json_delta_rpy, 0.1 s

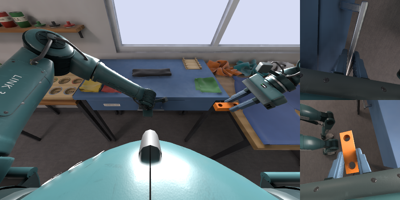R 353 -320 903, 1 57 -82, 100 0 2, 27. L 457 12 721, 37 1 -93, -93 0 -37, 13. Base. Head 0 49. Camera 107 0 1213, 66 0 -75, 0 -100 0

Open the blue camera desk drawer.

{"right": {"grip": 0.01}, "left": {"position": {"x": -0.9, "y": 0.1, "z": -0.3}, "grip": 0.00}}
